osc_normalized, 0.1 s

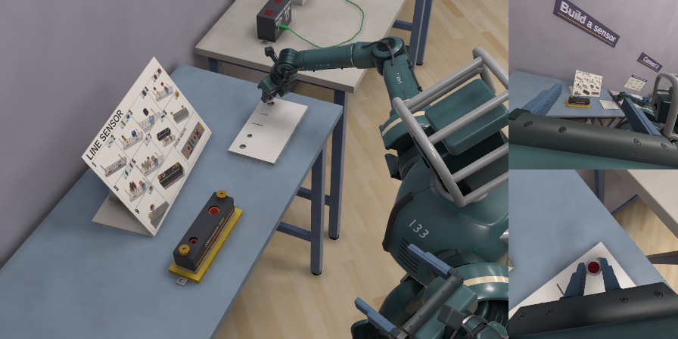R 347 -755 57, 27 -38 -88, -81 -59 1, 27. L 238 267 531, 59 -80 -7, -78 -59 20, 110. Base. Camera 441 828 1388, -1 -69 -72, -100 8 -6

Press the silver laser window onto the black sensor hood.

[0.058, 0.129, 0.034, -0.006, -0.001, 0.082, 1.00, 0.000, 0.000, 0.000, 0.000, 0.000, 0.000, -1.00, 0.000, 0.000, 0.000]
